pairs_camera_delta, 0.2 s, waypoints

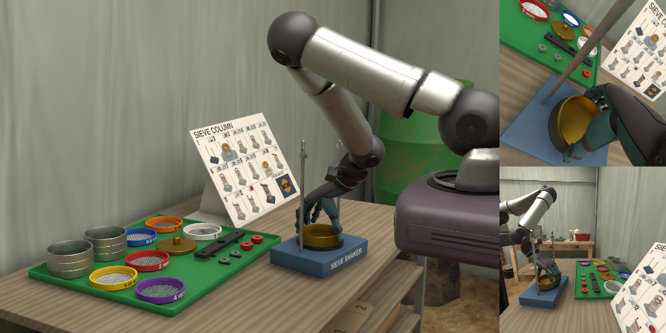R 164 157 1445, 1 98 21, -77 -12 63, 96, tips 15 -11 123, 22 99 125, 4 100 125, -13 96 121, -28 91 109. Base. Camera 551, 0 -97 -23

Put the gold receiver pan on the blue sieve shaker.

position x=+0 y=+4 z=+1 grip=-15 thumb thumb_x=+1 thumb_y=+51 thumb_z=+1 index index_x=-3 index_y=-31 index_z=+0 middle middle_x=+1 middle_y=-18 middle_z=-1 ring ring_x=+1 ring_y=-7 ring_z=+1 little little_x=+0 little_y=+0 little_z=+0 | base forward=+0 left=+0 turn_left=+0.0
